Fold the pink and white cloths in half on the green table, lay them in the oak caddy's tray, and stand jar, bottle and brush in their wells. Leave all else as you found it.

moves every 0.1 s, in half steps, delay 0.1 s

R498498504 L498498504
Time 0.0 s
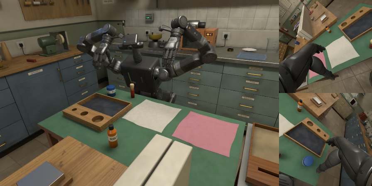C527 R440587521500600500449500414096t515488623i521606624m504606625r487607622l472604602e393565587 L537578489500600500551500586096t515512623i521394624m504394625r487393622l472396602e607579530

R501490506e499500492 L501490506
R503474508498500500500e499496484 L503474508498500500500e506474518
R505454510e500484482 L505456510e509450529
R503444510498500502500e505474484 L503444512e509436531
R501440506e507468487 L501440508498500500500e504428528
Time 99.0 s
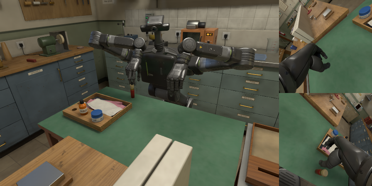C527 R487606500500600499453500412052t515513624i524580625m506580625r490540566l479539559e425552552 L532598442501600499557500582007t515469625i515437625m507457574r490459566l478460559e623569468

B474461499
B481471500
B489483499
hold
hold
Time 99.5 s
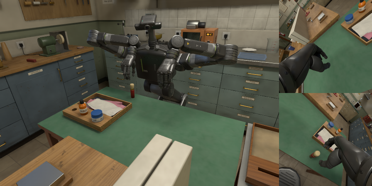C527 R480606515500600499453500412052t515513624i524580625m506580625r490540566l479539559e419552567 L526598457501600499558500582007t515469625i515437625m507457574r490459566l478460559e616570483

hold
hold
hold
hold
hold
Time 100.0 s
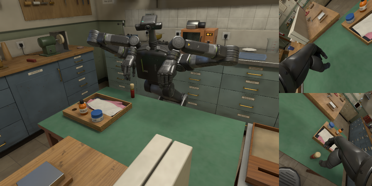C527 R481606514500600500453500412052t515513624i524580625m506580625r490540566l479539559e419552567 L526599456501600500558500582007t515469625i515437625m507457574r490459566l478460559e617570483

hold
hold
hold
R500510502
R502520500
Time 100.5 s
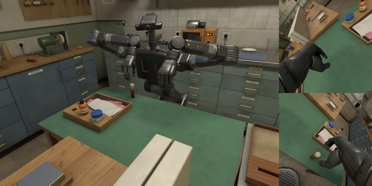C527 R481607514500600500453500412052t515513624i524580625m506580625r490540566l479539559e419552566 L526599456501600500558500582007t515469625i515437625m507457574r490459566l478460559e617570483

R504524500500498500500
R504518500
R500510500
hold
hold
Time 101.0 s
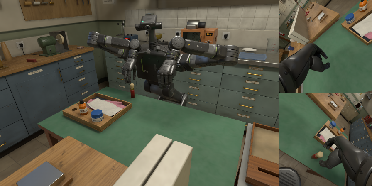C527 R482611513500600500454500411052t515513624i524580625m506580625r490540566l479539559e419554564 L526599456501600500558500582007t515469625i515437625m507457574r490459566l478460559e617570483

R500498504
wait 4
R498498502
hold
hold
R498498504
hold
hold
hold
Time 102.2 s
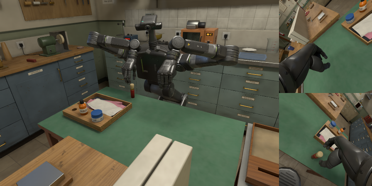C527 R481611513500600500454500411052t515513624i524580625m506580625r490540566l479539559e419554564 L526599456501600500558500582007t515469625i515437625m507457574r490459566l478460559e617570483

R502522502
R504546502
R504566504
R502568504
R500562504
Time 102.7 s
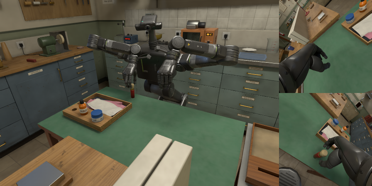C527 R482623513500600500454500411052t515513624i524580625m506580625r490540566l479539559e419560559 L526599456501600500558500582007t515469625i515437625m507457574r490459566l478460559e617570483

R498548502
R498526502
R500508502
hold
Rt500503500i500497500m500497500
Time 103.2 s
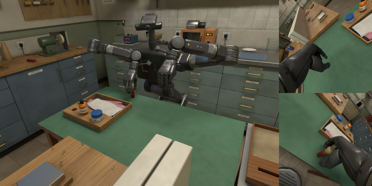C527 R482630513500600500454500411052t515513624i524580625m506580625r490540566l479539559e419563557 L526599456501600500558500582007t515469625i515437625m507457574r490459566l478460559e617570483

Rt500505500i500495500m500495500
Rt500505500i500495500m500495500
Rt500505500i500495500m500495500
Rt500504500i500495500m500495500
Rt500504500i500495500m500495500
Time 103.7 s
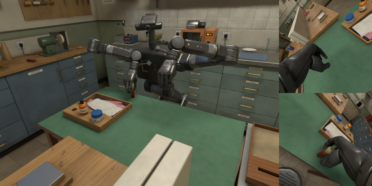C527 R482630513500600500454500411038t515520625i524573625m506573625r490540566l479539559e419563557 L526599456501600500558500582007t515469625i515437625m507457574r490459566l478460559e617570483

Rt500504500i500495500m500495500
Rt500505500i500495500m500495500
Rt500505500i500495500m500495500
Rt500505500i500494500m500495500
Rt500505500i500494500m500495500
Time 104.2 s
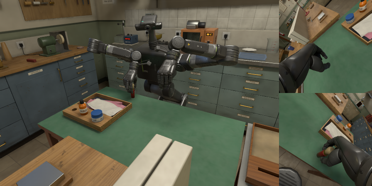C527 R482630513500600500454500411024t515526625i524565626m506565625r490540566l479539559e419563557 L526599456501600500558500582007t515469625i515437625m507457574r490459566l478460559e617570483

Rt500505500i500494500m500495500
Rt500501500i500498500m500499500
Rt500507498i499497499m500498499r500500499
Rt501513496i498495497m500496497r500500497l500500498
Rt501516495i498493497m500493497l501500497
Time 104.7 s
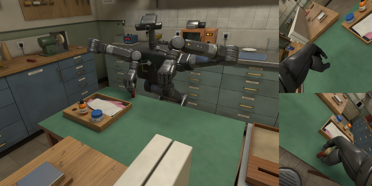C527 R482630513500600500454500411019t515528624i524562626m506563625r490540565l479539559e419563557 L526599456501600500558500582007t515469625i515437625m507457574r490459566l478460559e617570483

Rr500500497
Ri499491498r500500497l501501497
hold
Rr500500497l500500498
Rm499493497r500500497l500500498
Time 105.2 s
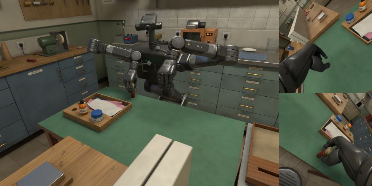C527 R482630513500600500454500411018t515529624i524562626m507563625r491540561l479540555e419563557 L526599456501600500558500582007t515469625i515437625m507457574r490459566l478460559e617570483

hold
R496486500t502514496r499501498l500501498
R488464497
R465450485500502500500e483480538
R437450467r500501499l500501499e466492551
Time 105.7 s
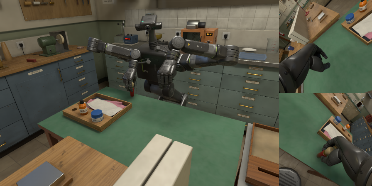C527 R479624512500600500453500412018t515529624i524562626m506562625r490541558l479541552e417561561 L526599456501600500558500582007t515469625i515437625m507457574r490459566l478460559e617570483

R416460455500502500500e459504556
R405466450500504500500
R407470452r500501499
R418478455498504500500
R426486460
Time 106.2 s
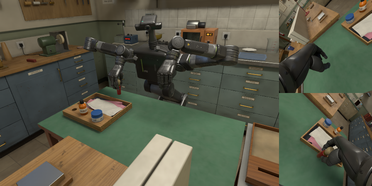C527 R457616499500600500451500413018t515529624i524562626m506562625r490542556l478542551e408564573 L526599456501600500558500582007t515469625i515437625m507457574r490459566l478460559e617570483

R431492464
R431496464500502502500
R431498464500504502500
R431500464
R431500464498502500500
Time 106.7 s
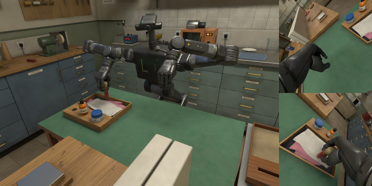C527 R439616489500600501449500414018t515529624i524562626m506562625r490542556l478542551e405568575 L526599456501600500558500582007t515469625i515437625m507457574r490459566l478460559e617570483

R431500464498502500500
R431498464498504500500e498508496
R433498464e500506496
R433498464
R431500464500502500500
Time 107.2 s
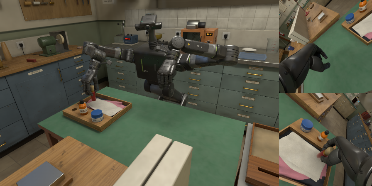C527 R421616479500600500447500415018t515529624i524562626m506562625r490542556l478542551e405571574 L526599456501600500558500582007t515469625i515437625m507457574r490459566l478460559e617570483

R431500464
R433500466498504500500
R433498464
R439498467
R447498473500502502500
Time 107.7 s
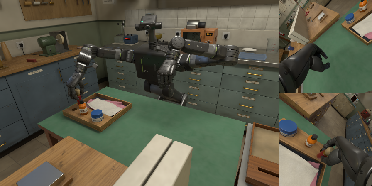C527 R404617469500600500446500416018t515529624i524562626m506562625r490542556l478542551e406575569 L526599456501600500558500582007t515469625i515437625m507457574r490459566l478460559e617570483

R462498483
R483498493
R496498500498500500500
hold
hold
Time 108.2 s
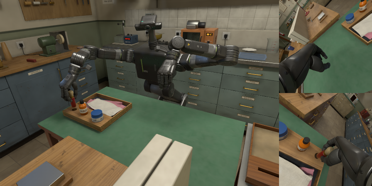C527 R399617467500600500445500416018t515529624i524562626m506562625r490542556l478542551e407576566 L526599456501600500558500582007t515469625i515437625m507457574r490459566l478460559e617570483

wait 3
R498502500
R498510498
R498518498
R500520500
R500524502
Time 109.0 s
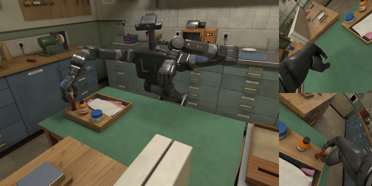C527 R399620466500600500445500416018t515529624i524562626m506562625r490542556l478542551e407577566 L526599456501600500558500582007t515469625i515437625m507457574r490459566l478460559e617570483

R500526502
R500526502t500514497i498491497m500494498r500501499
R500522502
R498518504
R498512504
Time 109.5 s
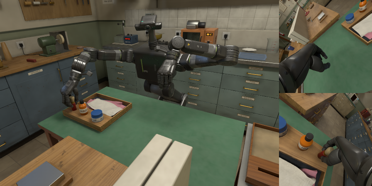C527 R399626466500600500445500416018t514529625i524562626m506562625r490543556l478542551e406580566 L526599456501600500558500582007t515469625i515437625m507457574r490459566l478460559e617570483

R500506504
hold
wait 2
Rt501507498i499496499m500497499
Rt501500500i500499500m500499500
Rt500499500i500501500m500501500
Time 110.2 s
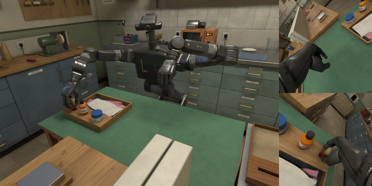C527 R399628466500600500445500416020t514528625i524562626m506563625r490543556l478542551e406581566 L526599456501600500558500582007t515469625i515437625m507457574r490459566l478460559e617570483

Rt500499500i500502500m500502500
Rt500499500i500502500m500503500
Rt500498500i500503500m500503500
Rt500493500i500509500m500508500r500499504l500499501
Rl500498505
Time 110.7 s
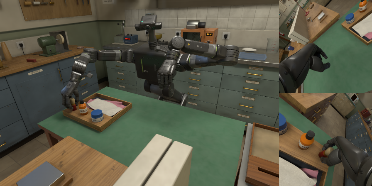C527 R399628466500600500445500416028t514524625i524567626m506568626r490542556l478541551e406581566 L526599456501600500558500582007t515469625i515437625m507457574r490459566l478460559e617570483

Rt501496500r500498507l500499504
Rl500499503
Rr500500503l500500502
Rr500500502
Rr500500502l501500502
hold
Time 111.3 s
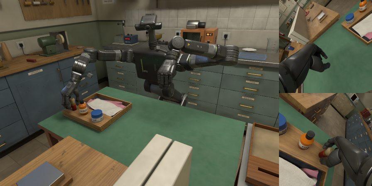C527 R399628466500600500445500416038t515520625i524573626m506573626r490541565l479540558e406581566 L526599456501600500558500582007t515469625i515437625m507457574r490459566l478460559e617570483

Rr500500502l500500502
hold
Rl500500501
hold
Rl501499501
R500494502
R500472502
R500444502
R500422504
R505414510t500499500i500502500m500502500
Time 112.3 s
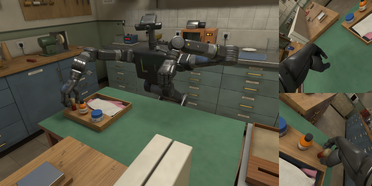C527 R399621466500600500445500416038t515520625i524573626m506573626r490541566l479539560e407577566 L526599456501600500558500582007t515469625i515437625m507457574r490459566l478460559e617570483

R521420534t500493500i500507500m500508500
R539430559t500488500i500512500m500513500
R549438576t500486500i500514500m500514500e485460558
R551440580e487462559
R551442580e491466555
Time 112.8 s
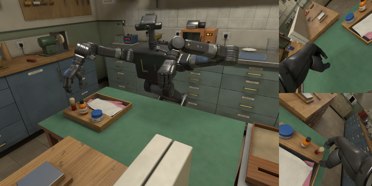C527 R407602478499600500445499416064t515507625i524587626m506587626r490541566l479539560e405567577 L526599456501600500558500582007t515469625i515437625m507457574r490459566l478460559e617570483

R549448574
R540458561
R528468544
R516484525
hold
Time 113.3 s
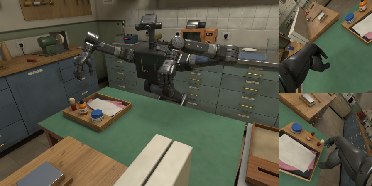C527 R417592492499600500445499416070t515504625i524589626m506589626r490541566l479539560e404562586 L526599456501600500558500582007t515469625i515437625m507457574r490459566l478460559e617570483

hold
hold
hold
hold
hold
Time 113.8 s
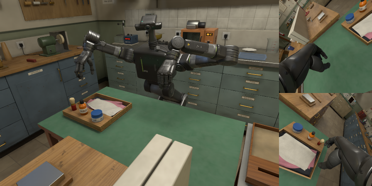C527 R417592493500600500445500416070t515504625i524589626m506589626r490541566l479539560e404562586 L526599456501600500558500582007t515469625i515437625m507457574r490459566l478460559e617570483

hold
hold
hold
hold
hold
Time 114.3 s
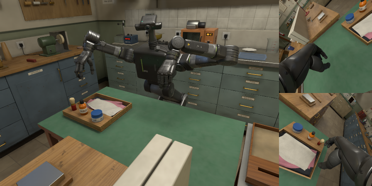C527 R417592493500600500445500416070t515504625i524589626m506589626r490541566l479539560e404562586 L526599456501600500558500582007t515469625i515437625m507457574r490459566l478460559e617570483

done
